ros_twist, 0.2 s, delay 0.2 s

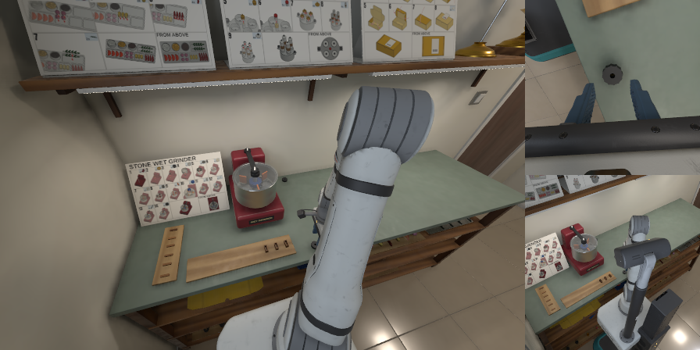R 340 -200 76, 0 1 -100, 98 -21 0, 44. Base. Camera 5 126 731, 75 -21 -63, -27 -96 0

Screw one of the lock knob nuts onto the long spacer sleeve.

twist: {linear: {x: -0.003, y: 0.000, z: -0.015}, angular: {x: 0.00, y: 0.00, z: 0.00}}
gripper: {position: 0.044}
cmd_vel: {linear: {x: 0.000, y: 0.000}, angular: {z: 0.00}}
